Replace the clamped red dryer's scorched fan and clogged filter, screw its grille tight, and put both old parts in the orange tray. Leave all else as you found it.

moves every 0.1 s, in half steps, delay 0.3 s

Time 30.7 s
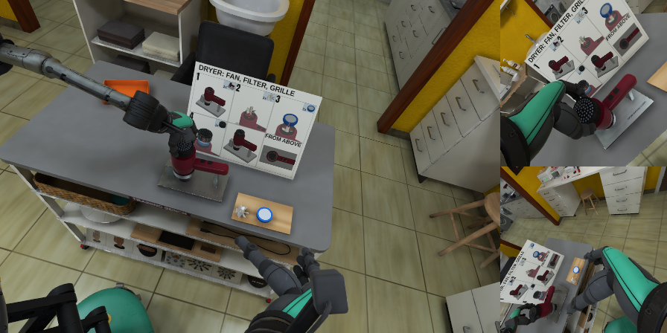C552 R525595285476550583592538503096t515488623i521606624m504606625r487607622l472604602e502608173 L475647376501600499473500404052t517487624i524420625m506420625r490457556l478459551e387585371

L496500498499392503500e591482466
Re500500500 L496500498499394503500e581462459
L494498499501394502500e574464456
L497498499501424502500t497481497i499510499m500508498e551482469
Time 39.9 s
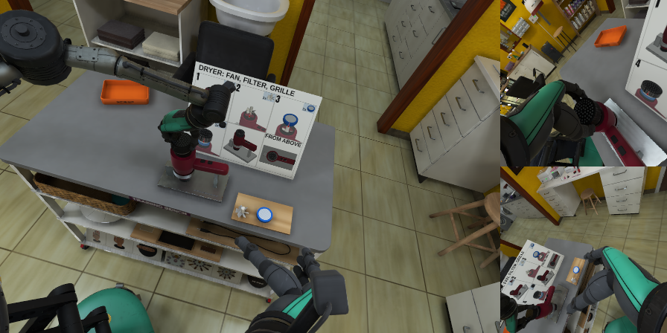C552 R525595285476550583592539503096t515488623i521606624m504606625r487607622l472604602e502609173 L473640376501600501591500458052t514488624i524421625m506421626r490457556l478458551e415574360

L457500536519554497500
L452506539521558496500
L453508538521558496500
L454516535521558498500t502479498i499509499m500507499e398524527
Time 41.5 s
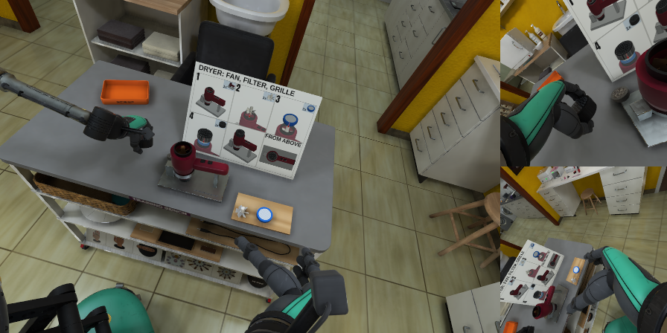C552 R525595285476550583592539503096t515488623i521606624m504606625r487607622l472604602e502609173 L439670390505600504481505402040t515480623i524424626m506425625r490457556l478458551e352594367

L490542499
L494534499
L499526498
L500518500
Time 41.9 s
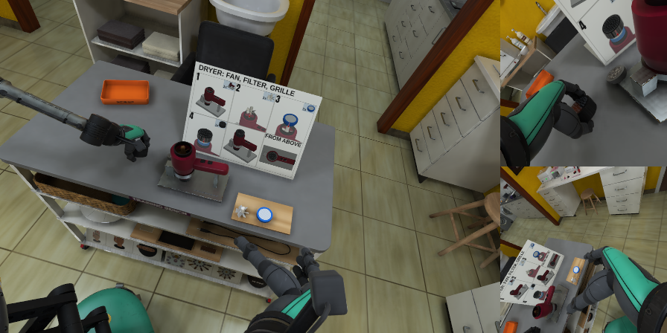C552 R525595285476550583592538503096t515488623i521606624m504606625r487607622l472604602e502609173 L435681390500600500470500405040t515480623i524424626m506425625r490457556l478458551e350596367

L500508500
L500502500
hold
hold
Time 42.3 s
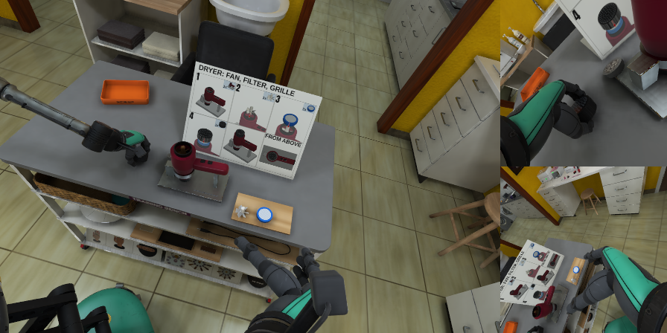C552 R525595285476550583592539503096t515488623i521606624m504606625r487607622l472604602e502609173 L435685390500600500470500405040t515480623i524424626m506425625r490457556l478458551e352596367

L500502500
L500504500
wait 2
Lt500490499i499508499m500507498
L500502500t500497500i500503500m500502500
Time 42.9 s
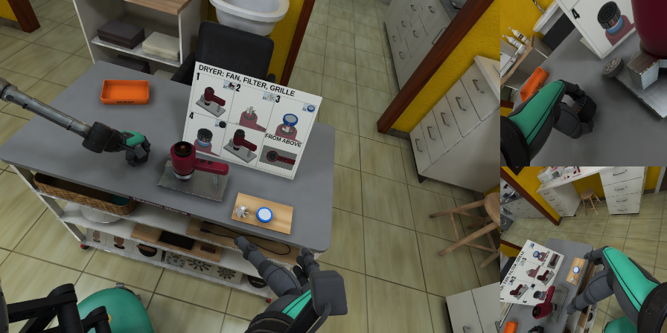C552 R525595285476550583592539503096t515488623i521606624m504606625r487607622l472604602e502609173 L435686390500600500470500405040t515480623i524424626m506425625r490457556l478458551e352596368

Lt500501500i500499500m500499500
Lm500499500
Lt500501500i500498500m500498500
Lt500501500i500497500m500498500
Lt501505500i500493500m500493500r500501501l500501501
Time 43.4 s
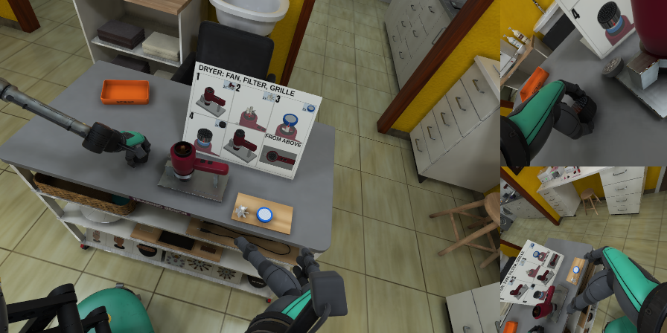C552 R525595284476550583592538503096t515488623i521606624m504606625r487607622l472604602e502609173 L435686390500600500470500405045t514483624i524423626m506424625r490457556l478458551e353596368

Lt501513501i499487500m500486500r500501502l500500503
Lt501513500i499484499m500483499r500502506l500501503
Lt500508500i499487499m500486499r500501504l501503504
Li500497499m500491499r500503504l501502505
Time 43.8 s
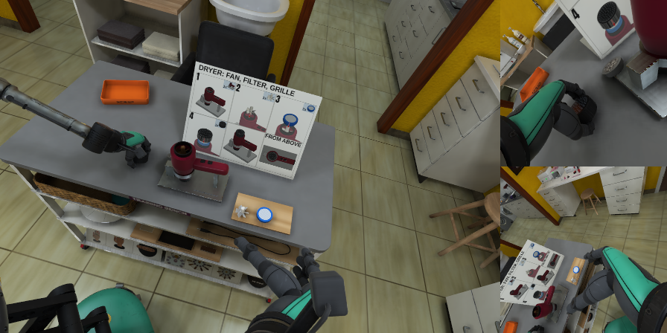C552 R525595284476550583592539503096t515488623i521606624m504606625r487607622l472604602e502609173 L435686390500600501470501405063t515492624i524413626m506414625r490458558l478459553e353596368

Li500503501r500502504l500500503
Li500505500m500499500l500499503
Lm500502501l501500502
L499500498i500503500m500506501r500499501l501500501e495508496
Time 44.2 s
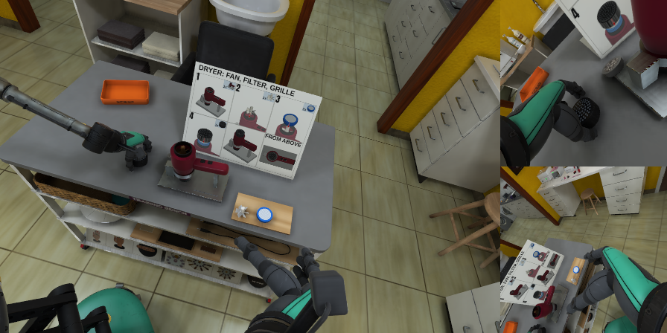C552 R525595285476550583592539503096t515488623i521606624m504606625r487607622l472604602e502609173 L435686390500600500470500405077t515497624i524406625m506403624r490461563l478461558e353596368

L498500497m500506501r500499501
L497500495m500505500r500499501
L498502494m500505500
L498502494
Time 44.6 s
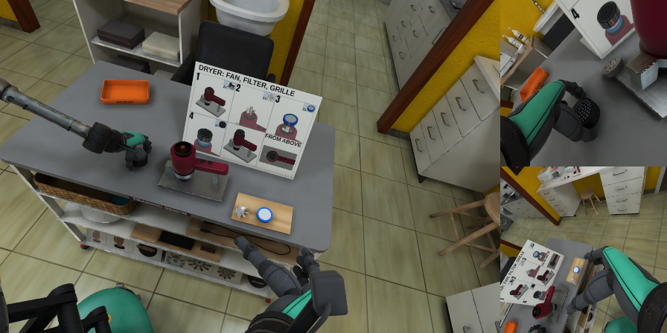C552 R525595285476550583592539503096t515488623i521606624m504606625r487607622l472604602e502609173 L435686390500600500470500405074t515497624i523410625m506406625r490460565l479461559e352597367

L498500494
L498500494i500499500m500502501
L498500494
L497500495
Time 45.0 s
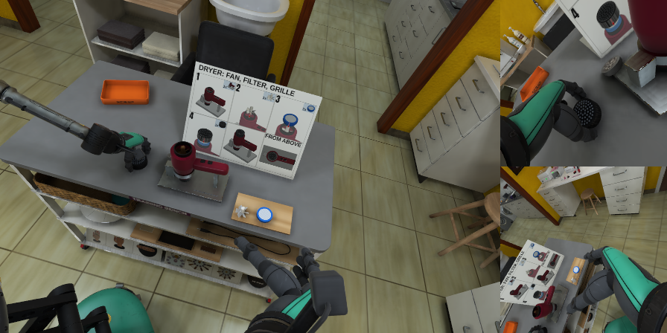C552 R525595285476550583592539503096t515488623i521606624m504606625r487607622l472604602e502609173 L435686389500600501470500405072t515497624i523410625m506410625r490460566l479461559e352597367

hold
hold
hold
L500486500t500496501i500502501
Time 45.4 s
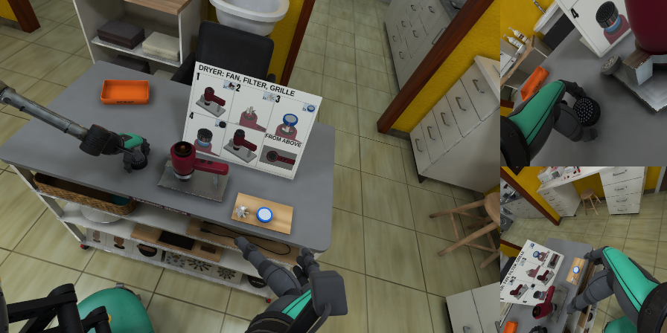C552 R525595285476550583592539503096t515488623i521606624m504606625r487607622l472604602e502609173 L434686388500600501470501405072t515497624i523410625m506410626r490460566l479461559e351597367

L502468499t500491501i500504501m500503500r500500499l500500499
L506446501t501487500i500506500m500505499r500500497l500500497
L511436505499504498500t501485499i500507500m500507499
L517448511496520498500t500505500i500498500m500499500r500500502l500500502
L524468515495538496500t499510500i500497499r500500502l500501502
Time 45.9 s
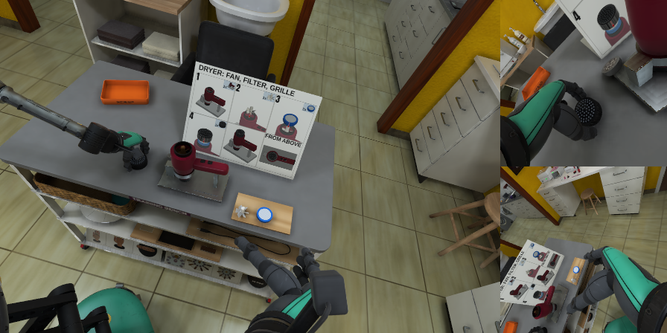C552 R525595285476550583592539503096t515488623i521606624m504606625r487607622l472604602e502609173 L435680388500600500470500405060t515489625i523413626m506414625r490460564l479460558e349596366

L531484518494550494500i500496499r500500502l500500502
L535490520493556493500r500500501
L538494521492556491500m500499500
L540496521492556491500
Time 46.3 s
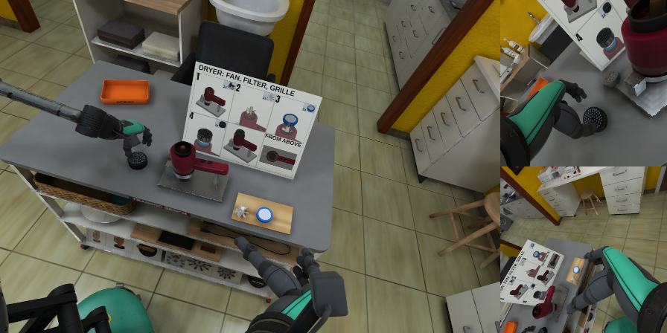C552 R525595285476550583592539503096t515488623i521606624m504606625r487607622l472604602e502609173 L439672390502600497448498414065t515493624i523413625m506413625r490460565l478461559e345596364

L544498519493556493500
L544500519494556492500
L544502516493554490500
L543504515493552493500e557494520
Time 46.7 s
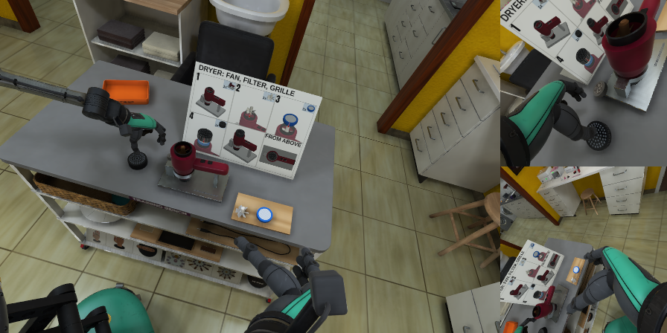C552 R525595285476550583592538503096t515488623i521606624m504606625r487607622l472604602e502609173 L447671394504599491421497438066t515494624i523412625m506412625r490460566l478461559e348595366

L539504512494550492500e564498520
L537502512494546492500
L530504506496538493500
L527502504497530495500
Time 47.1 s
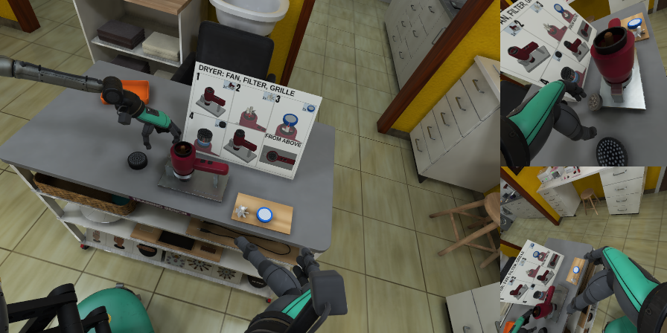C552 R525595285476550583592538503096t515488623i521606624m504606625r487607622l472604602e502609173 L457672397504599484403500477067t515494624i523412625m506412625r490460566l478461559e360595370

L519502504498524497500
L514500503498516497500
L506500501499508498500
hold
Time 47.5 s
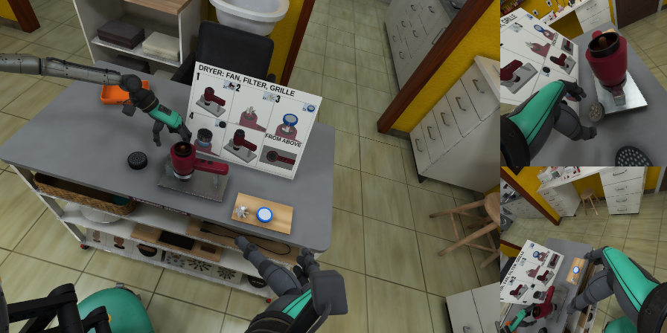C552 R525595285476550583592538503096t515488623i521606624m504606625r487607622l472604602e502609173 L463673399503598480400503501067t515494624i523412625m506412625r490460566l478461559e370597372

L500498500
hold
hold
hold
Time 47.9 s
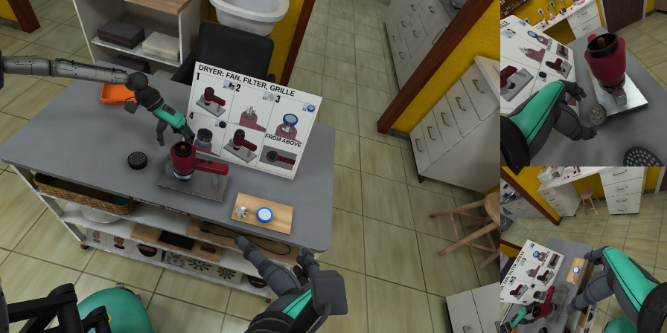C552 R525595285476550583592539503096t515488623i521606624m504606625r487607622l472604602e502609173 L463673399503598479400504505067t515494624i523412625m506412625r490460566l478461559e371598372

L499512496497500499500t500498500i500502500m500501500
L501524490494500502500t501492500i500505501m500504500r500500499l501500499
L502532489492502503500t500498500i500502500m500501500r500499500l501500500
L502534489494502502500m500501500r500499500
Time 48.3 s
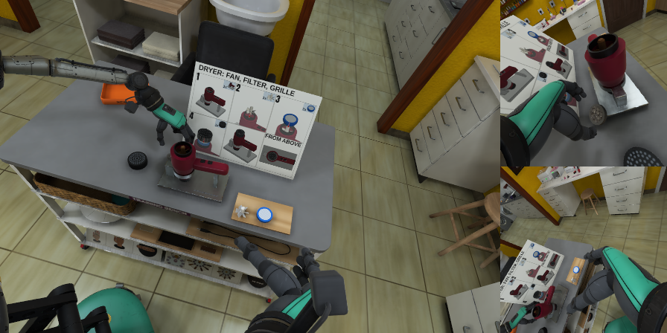C552 R525595285476550583592539503096t515488623i521606624m504606625r487607622l472604602e502609173 L463673399503598479400504505066t515493624i523412625m506412625r490460566l478461559e372598372

L501532490r500500501
L499526491
L500518493
L499512496
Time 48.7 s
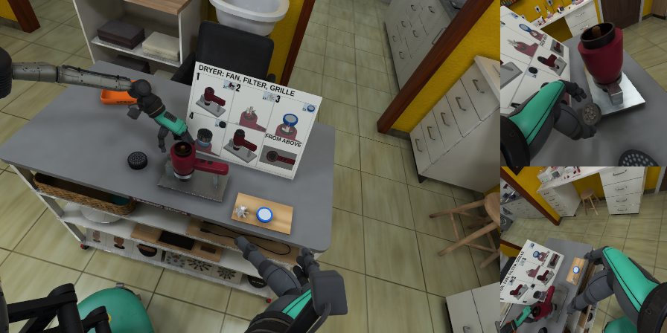C552 R525595285476550583592539503096t515488623i521606624m504606625r487607622l472604602e502609173 L464680396502597475400503505061t515491624i523415625m506414625r490459566l479461559e375602372

L499508498
hold
hold
hold
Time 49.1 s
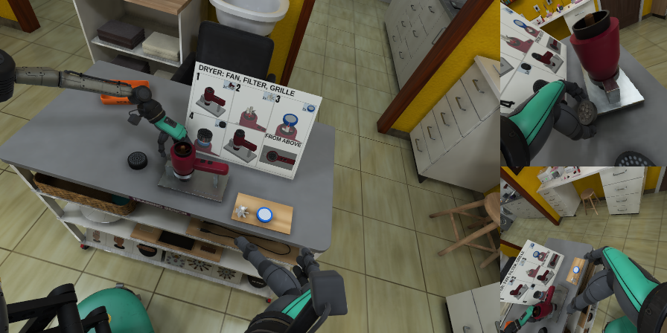C552 R525595285476550583592539503096t515488623i521606624m504606625r487607622l472604602e502609173 L464684395502597475400503505062t515491624i523414625m506414625r490460567l479461559e375603372

L500498500t500494500i500507500m500506500
Lt500489500i500512500m500511500
Lt500488500i500512500m500512500
Lt500489500i500512500m500512500
L500500500t500499500i500500501m500500499r500500499
Lt501494499i500501500m500501499r500500498l500500499
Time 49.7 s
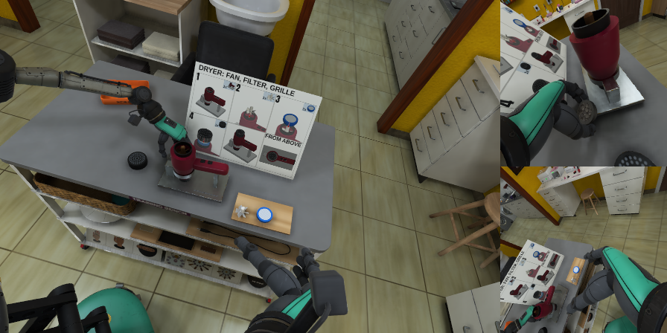C552 R525595285476550583592539503096t515488623i521606624m504606625r487607622l472604602e502609173 L464683395502597475400503505046t515484625i524423625m506423626r490460567l479461559e375603372

Lt501488498i499502499m500502498r500500497l500500497
Lt501488498i499505499m500504499r500500497
Lt501487498i499508499m500507499r500500497l501500497
Lr500500497
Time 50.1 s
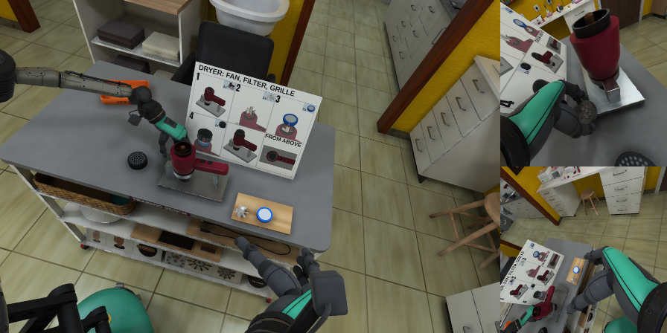C552 R525595285476550583592539503096t515488623i521606624m504606625r487607622l472604602e502609173 L464684395502597475400503505046t515484625i524424626m506424625r490460565l479461559e375603372

Lr500500497l500500498
Lt501488498r500500497l500500498
hold
L500492500r500499497l500499498
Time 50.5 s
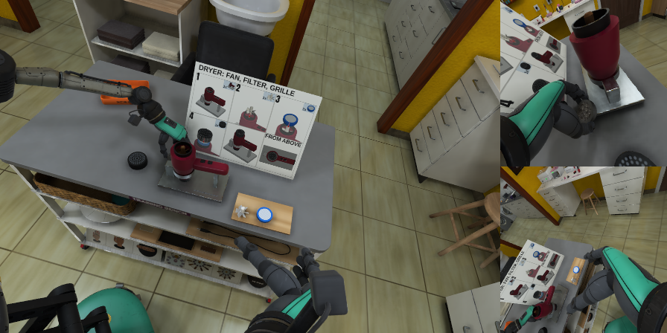C552 R525595285476550583592539503096t515488623i521606624m504606625r487607622l472604602e502609173 L464684395502597475400503505044t515483624i524424626m506424626r491460561l479461555e375603372

L498480501
L497462502
L497444502r499499499l500499499e481472500
L484436513502494499500
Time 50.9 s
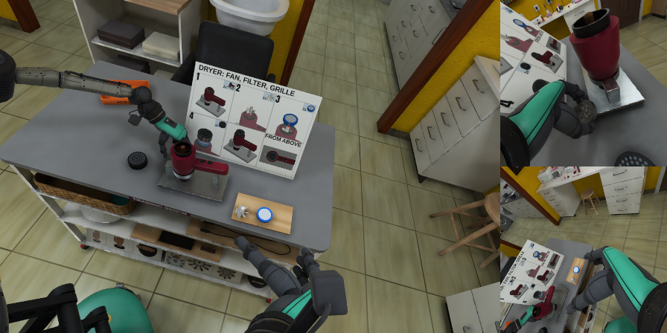C552 R525595285476550583592539503096t515488623i521606624m504606625r487607622l472604602e502609173 L464683395502597475400503505044t515484624i524424626m506424626r491460558l479460553e374602372

L466440525504482499500
L441454541509470499500r500499499l500499499
L420468557512460497500
L409478565515454497500
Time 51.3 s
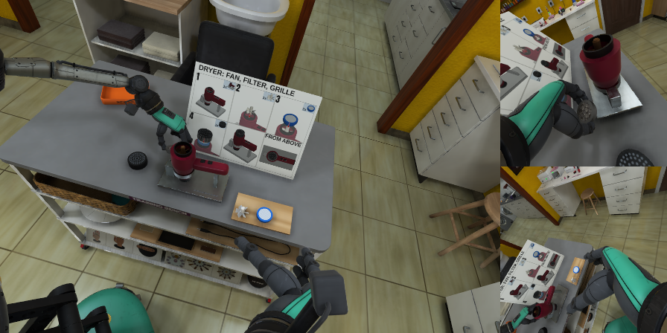C552 R525595285476550583592539503096t515488623i521606624m504606625r487607622l472604602e502609173 L461671397503597476400504502044t515484624i524424626m506424626r490459557l478459552e367597371

L407480569515452497500
L410484571515452497500
L414492576515452497500
L419502580517452496500
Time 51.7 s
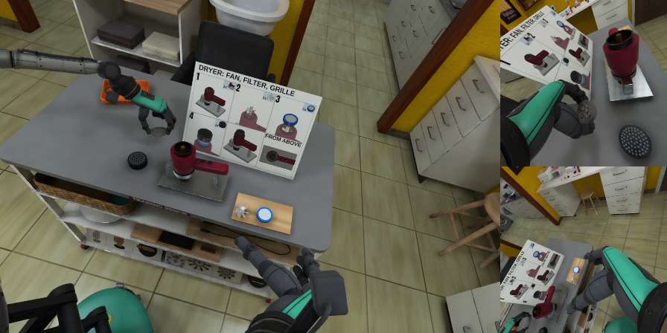C552 R525595285476550583592538503096t515488623i521606624m504606625r487607622l472604602e502609173 L442664412511599489405507468044t515484624i524424626m506424626r490458556l478458551e347595365

L423510587518452498500
L427514589516452499500
L428514591515452497500
L427514589517450496500
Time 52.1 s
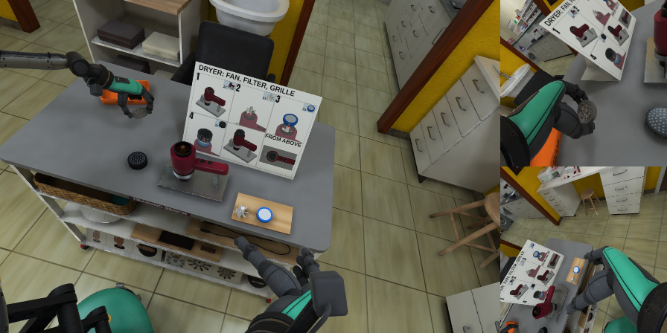C552 R525595285476550583592539503096t515488623i521606624m504606625r487607622l472604602e502609173 L425664429515599505422515439044t515484624i524424626m506424626r490458556l478458551e338595360

L427516589518450498500
L431516589518452498500
L435514584516456499500
L442510575515460497500
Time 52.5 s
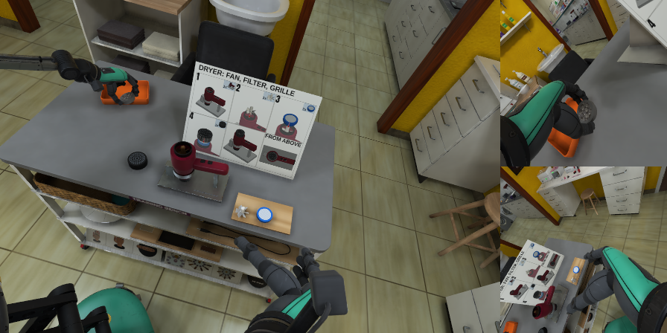C552 R525595285476550583592539503096t515488623i521606624m504606625r487607622l472604602e502609173 L411666446513597519445523420044t515484624i524424626m506424626r490458556l478458551e338595360

L451508564513466498500
L462508551510472501500
L470506539507478500500
L482504524506486501500
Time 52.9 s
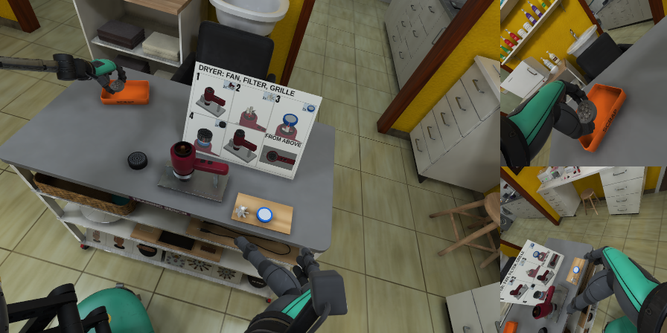C552 R525595285476550583592538503096t515488623i521606624m504606625r487607622l472604602e502609173 L397669463508594532472533410044t515484624i524424626m506424626r490458556l478458551e343597363

L493500512
L499500503503498501500
hold
hold
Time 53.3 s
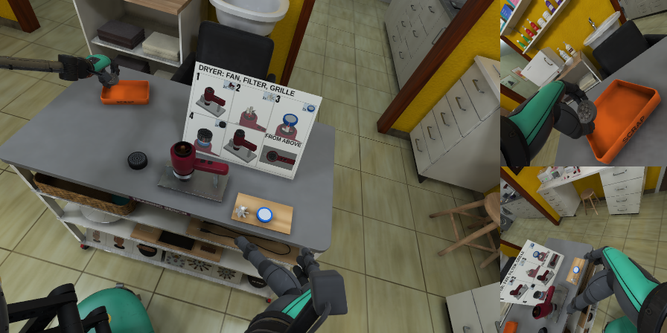C552 R525595285476550583592538503096t515488623i521606624m504606625r487607622l472604602e502609173 L392670471503593537484537409044t515484624i524424626m506424626r490458556l478458551e347597365

hold
L497512499
L494524502
L496534501
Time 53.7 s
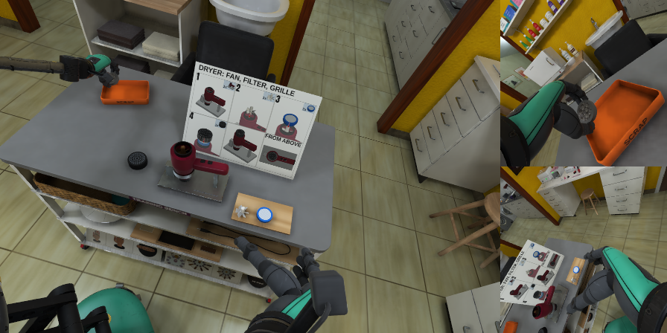C552 R525595285476550583592539503096t515488623i521606624m504606625r487607622l472604602e502609173 L392670471503592538485538409044t515484624i524424626m506424626r490458556l478458551e347598365

L497536499
L497532499
L500526500
L500520500
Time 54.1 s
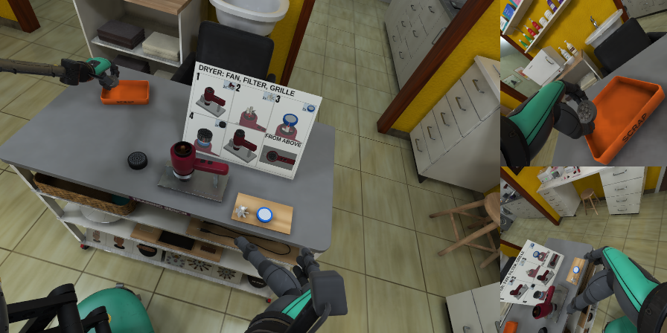C552 R525595285476550583592539503096t515488623i521606624m504606625r487607622l472604602e502609173 L391676471503592538484538409044t515484624i524424626m506424626r490458556l478458551e350599366

L502514499
L500508500
hold
hold
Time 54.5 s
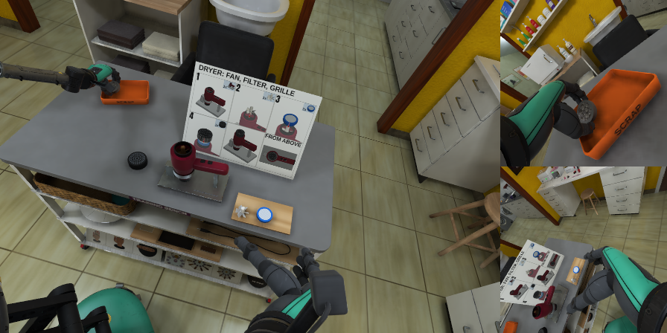C552 R525595285476550583592539503096t515488623i521606624m504606625r487607622l472604602e502609173 L391681471503592538484538409044t515484624i524424626m506424626r490458556l478458551e352601367

L500500500
Lt500491499i499505499m500505499r500499500
Lt500497500i500502500m500502500
Lt500501500i500499500m500499500r500501500
Lt500501500i500499500m500499500r500501500
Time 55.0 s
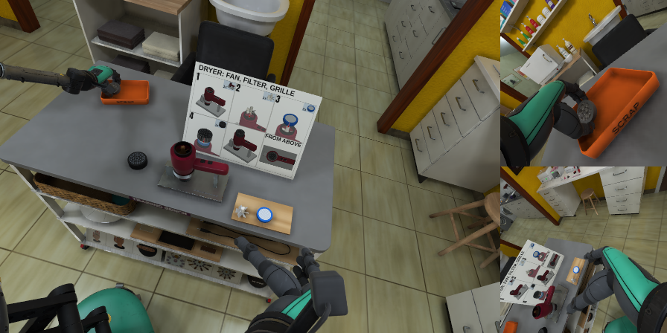C552 R525595285476550583592539503096t515488623i521606624m504606625r487607622l472604602e502609173 L391682471503592538485538409044t515484624i524424626m506424626r490458556l478458551e352601367

Lt500502500i500498500m500498500
Lt500503500i500498500m500498500
Lt500505500i500496500m500496500
Lt500506500i500497500
Lt500507500m500498500
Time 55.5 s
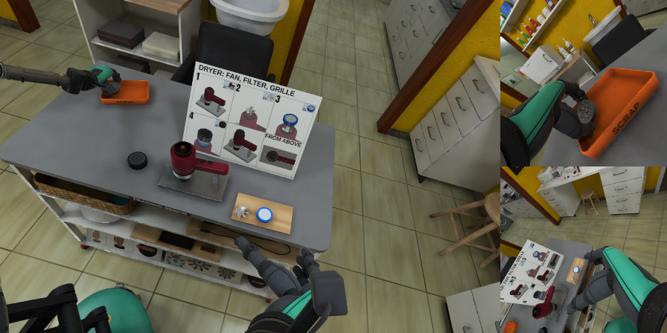C552 R525595285476550583592539503096t515488623i521606624m504606625r487607622l472604602e502609173 L391682471503592538485538409048t515484624i524421626m506421626r490458556l478458551e352601367

Lt500507500
Lt500507500
Lt500507500
L500498500
